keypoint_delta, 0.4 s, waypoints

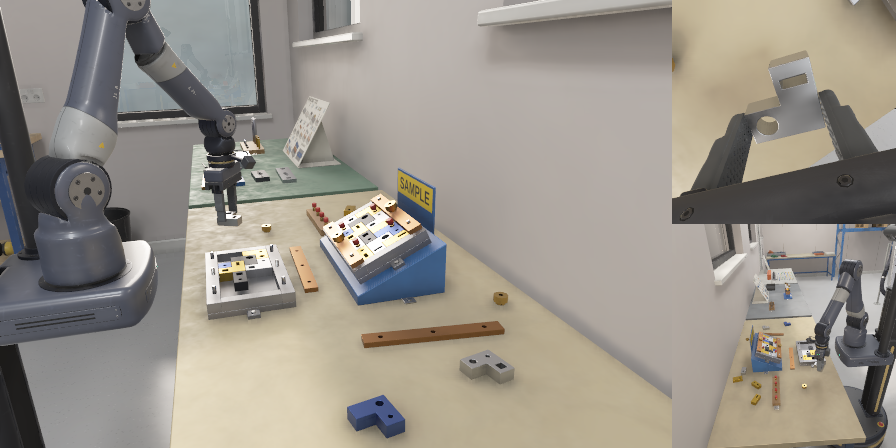R -284 369 1201, 0 100 2, -22 1 -97, 55. Base. Camera 457, -1 32 95, 100 3 0

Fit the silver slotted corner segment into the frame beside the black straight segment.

R541496374524500475477499519 B500500500
